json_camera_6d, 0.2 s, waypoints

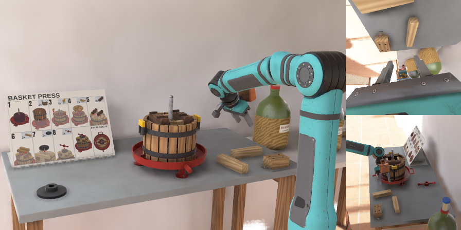R 294 27 1797, 48 65 59, -63 -22 75, 56. Base. Camera 660, 4 -97 -26
{"arm": {"position": [0.294, 0.027, 1.797], "rotation": [-0.616, 0.729, -0.300, -0.627, -0.224, 0.746], "gripper": 0.056}, "base": [0.000, 0.000, 0.000]}

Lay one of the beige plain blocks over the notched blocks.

{"arm": {"position": [0.305, 0.067, 1.857], "rotation": [-0.668, 0.717, -0.200, -0.500, -0.234, 0.834], "gripper": 0.056}, "base": [0.000, 0.000, 0.000]}
